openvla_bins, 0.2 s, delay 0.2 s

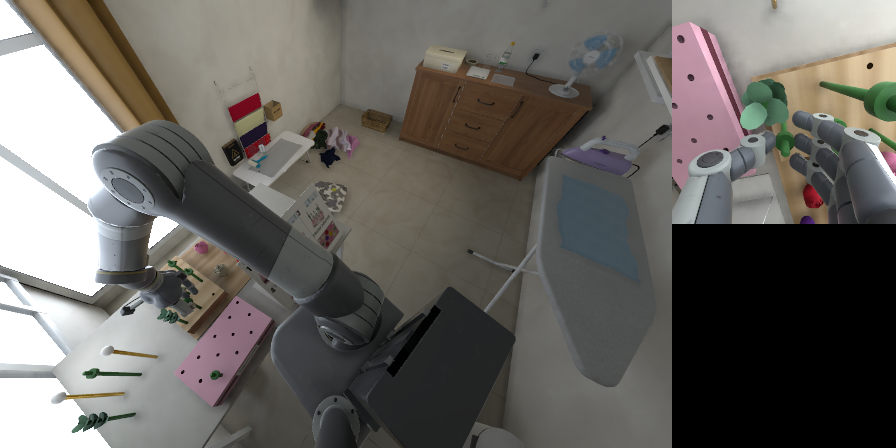R -503 261 757, 0 57 82, -68 -60 42, 20, tips 0 -22 176, 30 18 177, 0 21 178, -30 19 177. Base. Camera 1696, 0 -57 -82

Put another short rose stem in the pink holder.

138 116 97 128 128 128 8 128 128 128 128 128 128 128 128 128 128 128 128 128 128 128
